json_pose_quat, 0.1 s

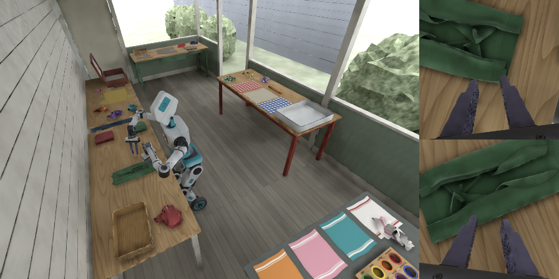R 455 -105 150, 17 31 -93, 86 -50 -1, 37. L 353 84 140, 10 -28 -96, -92 -40 2, 34. Base. Camera 387 1572 1506, -32 -70 -64, -89 45 -5
{"right": {"position": [0.455, -0.105, 0.150], "rotation": [0.093, -0.853, -0.490, -0.156], "gripper": 0.037}, "left": {"position": [0.353, 0.084, 0.140], "rotation": [0.089, 0.828, -0.540, 0.118], "gripper": 0.034}, "base": [0.000, 0.000, 0.000]}

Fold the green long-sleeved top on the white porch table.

{"right": {"position": [0.454, -0.112, 0.149], "rotation": [0.097, -0.855, -0.485, -0.156]}, "left": {"position": [0.354, 0.084, 0.140], "rotation": [0.093, 0.818, -0.554, 0.121]}, "base": [0.000, 0.000, -0.001]}
